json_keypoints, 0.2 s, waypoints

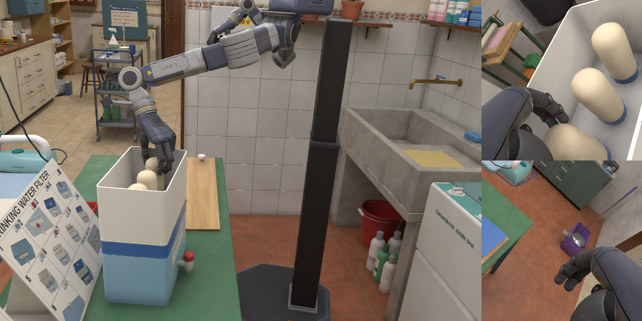R 386 -335 475, 0 0 -100, 94 33 0, 53, tips 15 13 124, 24 81 126, 7 81 125, -10 40 66, -21 39 59. L 357 624 285, 1 0 -100, 83 -56 1, 54, tips 15 -12 125, 24 -81 125, 6 -82 125, -10 -40 66, -22 -39 60. Base. Camera -23 1652 740, 13 -92 -37, -98 -16 6
{"right": {"points": [386.0, -335.1, 595.3, 352.1, -347.5, 475.2, 420.9, -323.1, 475.4], "thumb": [15.0, 12.7, 124.2], "index": [24.1, 80.7, 125.5], "middle": [6.6, 80.6, 125.2], "ring": [-9.9, 39.9, 65.9], "little": [-21.5, 39.5, 59.4]}, "left": {"points": [355.4, 624.1, 405.1, 387.6, 603.9, 285.4, 325.9, 645.1, 284.8], "thumb": [14.8, -11.9, 124.7], "index": [23.6, -80.9, 125.3], "middle": [6.1, -81.5, 125.4], "ring": [-9.6, -40.0, 65.5], "little": [-21.5, -38.9, 59.5]}, "base": [0.0, 0.0, 0.000]}

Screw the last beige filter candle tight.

{"right": {"points": [386.2, -335.1, 595.0, 352.3, -347.5, 474.9, 420.9, -323.1, 475.1], "thumb": [14.7, 12.5, 124.2], "index": [24.9, 80.7, 125.5], "middle": [6.5, 80.8, 125.2], "ring": [-10.0, 39.9, 65.8], "little": [-21.4, 39.7, 59.1]}, "left": {"points": [356.5, 623.5, 404.2, 385.8, 614.9, 284.4, 328.9, 631.5, 284.0], "thumb": [14.8, -21.9, 124.7], "index": [23.6, -70.8, 125.3], "middle": [6.1, -71.5, 125.4], "ring": [-9.6, -40.1, 65.1], "little": [-21.4, -38.9, 58.8]}, "base": [0.0, -0.1, 0.000]}
